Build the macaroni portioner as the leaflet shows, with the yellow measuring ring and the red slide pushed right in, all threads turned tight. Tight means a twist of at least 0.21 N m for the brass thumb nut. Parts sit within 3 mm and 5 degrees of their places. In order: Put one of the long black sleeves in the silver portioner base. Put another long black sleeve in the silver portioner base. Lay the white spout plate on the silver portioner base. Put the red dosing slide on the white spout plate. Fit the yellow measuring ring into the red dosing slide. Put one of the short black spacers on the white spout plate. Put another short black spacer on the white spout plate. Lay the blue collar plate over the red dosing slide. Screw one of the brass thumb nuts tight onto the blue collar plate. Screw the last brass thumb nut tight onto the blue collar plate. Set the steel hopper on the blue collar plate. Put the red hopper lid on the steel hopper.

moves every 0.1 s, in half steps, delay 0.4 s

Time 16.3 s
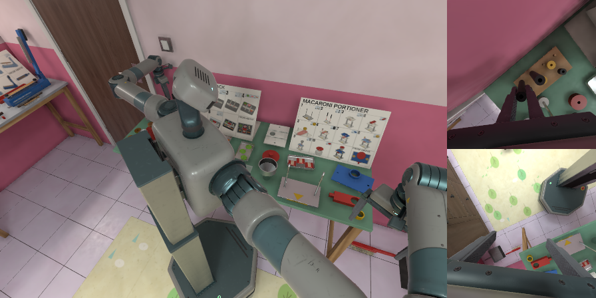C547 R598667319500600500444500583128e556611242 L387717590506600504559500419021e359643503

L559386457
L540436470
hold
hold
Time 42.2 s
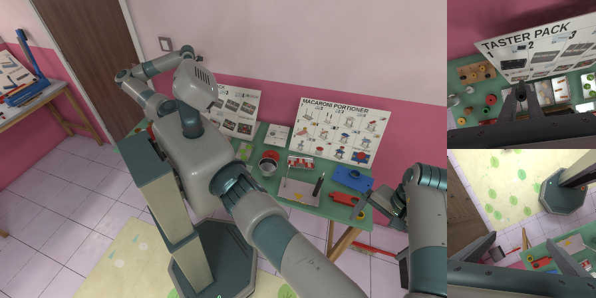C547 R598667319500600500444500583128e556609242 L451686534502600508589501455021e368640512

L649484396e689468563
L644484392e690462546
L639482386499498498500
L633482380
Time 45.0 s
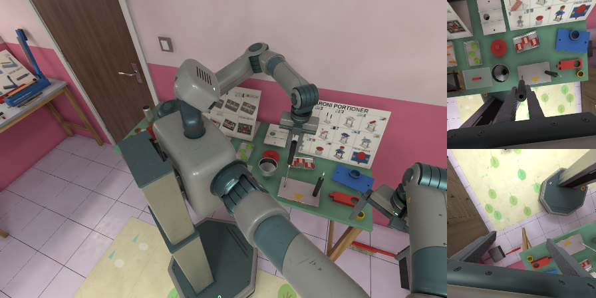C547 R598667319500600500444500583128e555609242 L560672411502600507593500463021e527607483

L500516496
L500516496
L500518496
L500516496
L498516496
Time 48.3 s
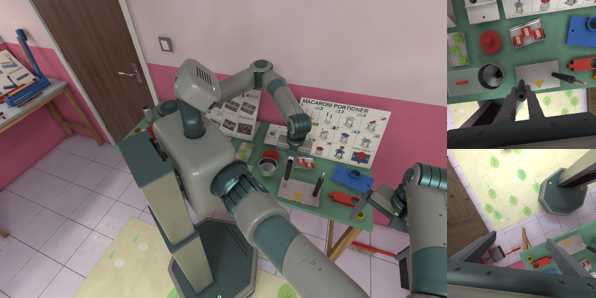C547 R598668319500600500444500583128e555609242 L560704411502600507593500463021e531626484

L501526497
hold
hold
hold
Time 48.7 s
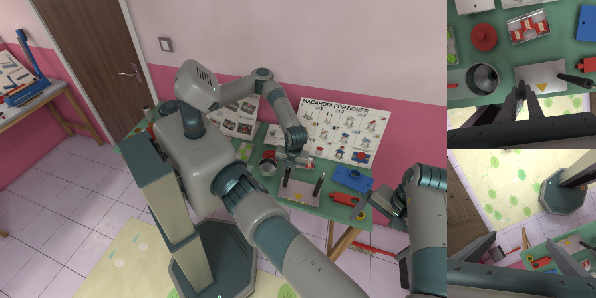C547 R598668319500600500444500583128e555609242 L560717411502600507593500463021e532635483

L498502496500500500540
L498502496500500500540
L498502496500500500540
L498502496500500500540
L499502498500500500540
L499502498500500500536
hold
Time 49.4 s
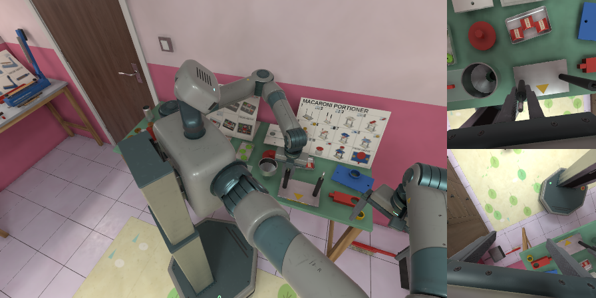C547 R598668319500600500444500583128e555609242 L560719411502600507593500463021e532637483

hold
hold
hold
L501498497
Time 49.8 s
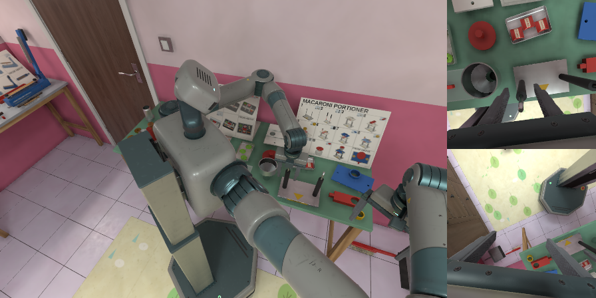C547 R598668319500600500444500583128e555609242 L560719411503600507593500463077e532637483

L500484500500502500500
L500468509500508500500
L501462540501522502500
L504466575499538503500
L507480607500554504500
L508496630498564505500
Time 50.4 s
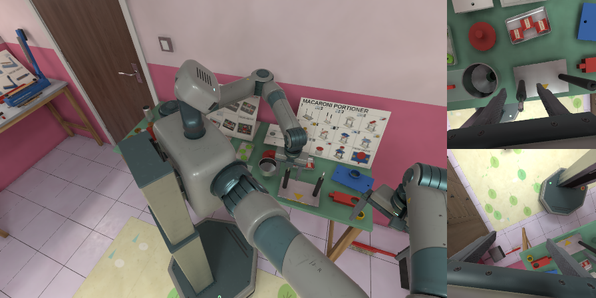C547 R598668319500600500444500583128e555609242 L560717412503600506593500462077e532636484

L507510637498568505500
L508520638498568505500e411512601
L508526638500570504500
L508528638500570504500
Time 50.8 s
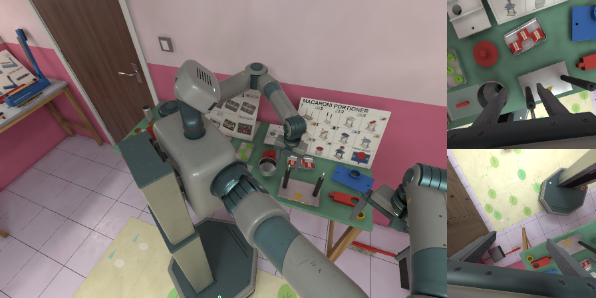C547 R598667319500600500444500583128e555609242 L561713424503600506583501444077e527633492

L507532641499570503500
L507532641499570503500
L509532640499570503500
L508532638499570503500
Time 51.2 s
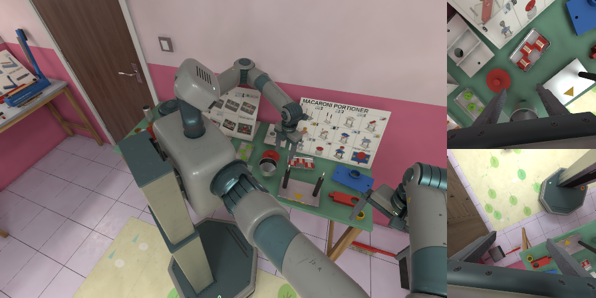C547 R598667319500600500444500583128e555609242 L562715446501600503556502417077e513634508

L508532638499570503500e433518545
L507532637500568500500e438516537
L507532632500566500500
L506532622500560500500
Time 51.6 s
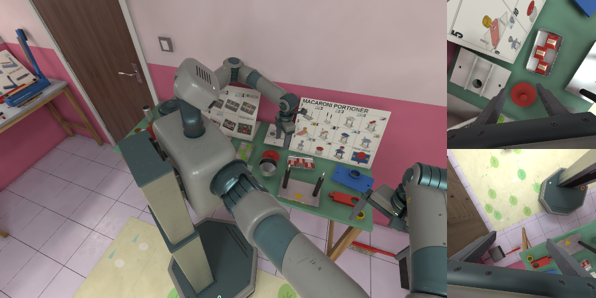C547 R598667319500600500444500583128e555608242 L563720469501600502520501402077e500637519

L504534593500548500500
L502534560500532500500
L503526530
L501514511502508499500
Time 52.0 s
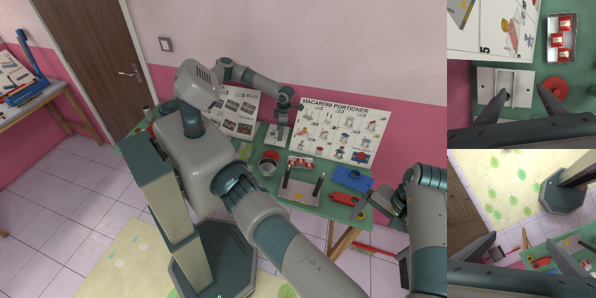C547 R598667319500600500444500583128e555609242 L565725491500600500483500401077e490640525

hold
L499502498
hold
hold
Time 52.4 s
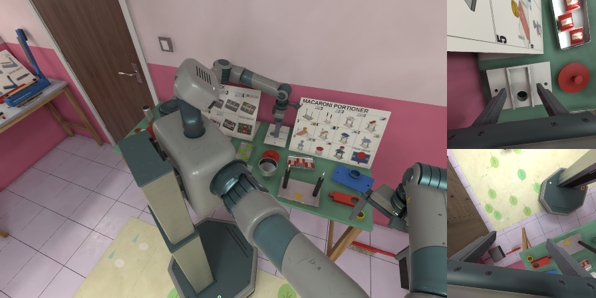C547 R598668319500600500444500583128e555609242 L565730502500600499466499406077e486643527

L498512496
L496522497
L496530497
L496530497
L498522496
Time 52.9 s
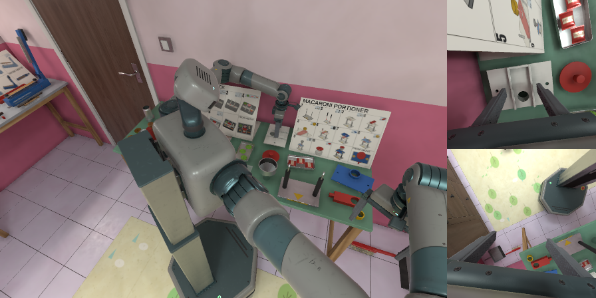C547 R598667319500600500444500583128e555609242 L565731502500600500465500406077e486643527

hold
hold
hold
hold
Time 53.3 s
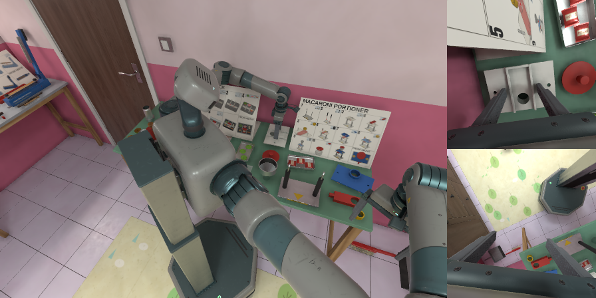C547 R598667319500600500444500583128e555609242 L565735502500600500465500406077e486645527

L498500496500500500460
L499500498500498500460
L499500498500498500460
L499500498500500500490
L498500496500500500490
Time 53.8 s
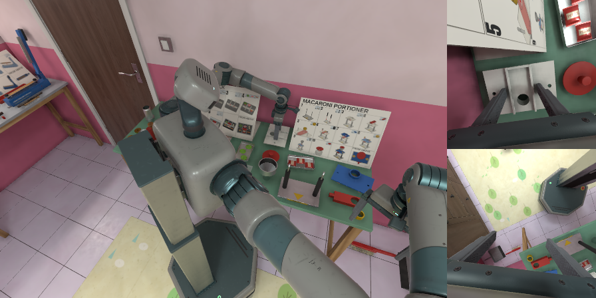C547 R598667319500600500444500583128e555609242 L565736502500600500465500406077e486646527

L498500496500500500490
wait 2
L498490496
L500474496
L501448493e504470500
L501418488500496500500e503456501
L501384477500492500500
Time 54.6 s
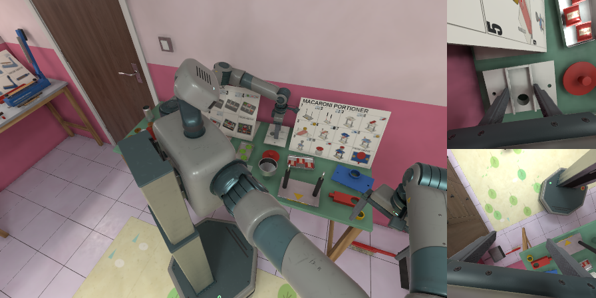C547 R598668319500600500444500583128e555609242 L565736502500600500465500406062e486646527

L501358463500484500500
L505348445501476502500
L506350426501468502500e527422479
L510376400501456502500e542430469
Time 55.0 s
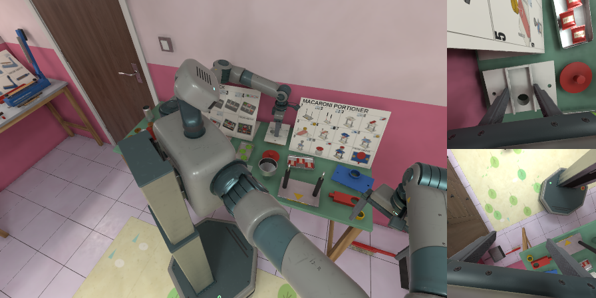C547 R598668319500600500444500583128e555609242 L565730502500600500466500406062e486642527

L513416366500442500500e559444457
L516452342500430500500
L517472328500424500500
L519480322498420501500
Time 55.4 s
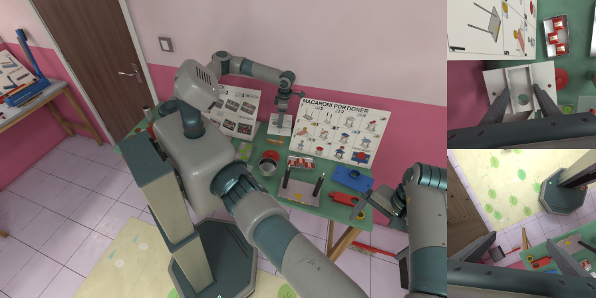C547 R598667319500600500444500583128e555609242 L566707495501600500477500403062e487630526

L518482321498420501500
L517482319497418499500e593476410
L517484319499418498500e589472403
L517484319499418498500e585472396
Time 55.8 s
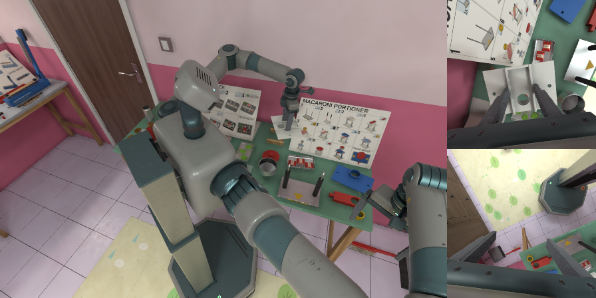C547 R598668319500600500444500583128e555610242 L568696473500600501512501401062e498621518

L518484321500418500500e581476389
L519484327499422498500e573478386
L517488339499428498500e563484392
L512498369499440498500e546490412
